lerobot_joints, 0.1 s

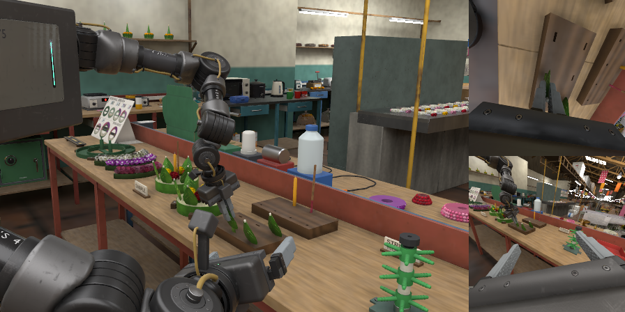R joints 64 38 -93 60 4 61 -135, 642 -182 1123, 11 99 -7, 93 -8 35, 110. L joints 80 45 -122 111 -66 -40 118, 443 396 947, 24 29 -93, 58 72 37, 7. Torso joints 930. Camera 771 -731 1397, -26 94 -23, 96 27 1
{"right_j1.pos": 64.2, "right_j2.pos": 38.5, "right_j3.pos": -93.0, "right_j4.pos": 59.7, "right_j5.pos": 3.6, "right_j6.pos": 61.4, "right_j7.pos": -134.9, "right_grip.pos": 100, "left_j1.pos": 79.6, "left_j2.pos": 45.3, "left_j3.pos": -121.6, "left_j4.pos": 111.1, "left_j5.pos": -66.0, "left_j6.pos": -40.1, "left_j7.pos": 118.4, "left_grip.pos": 6, "t1.pos": 929.8}

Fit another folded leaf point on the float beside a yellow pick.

{"right_j1.pos": 64.1, "right_j2.pos": 38.5, "right_j3.pos": -93.0, "right_j4.pos": 59.7, "right_j5.pos": 3.6, "right_j6.pos": 61.4, "right_j7.pos": -135.0, "right_grip.pos": 100, "left_j1.pos": 85.1, "left_j2.pos": 46.1, "left_j3.pos": -122.2, "left_j4.pos": 117.1, "left_j5.pos": -71.5, "left_j6.pos": -37.6, "left_j7.pos": 123.4, "left_grip.pos": 7, "t1.pos": 930.1}
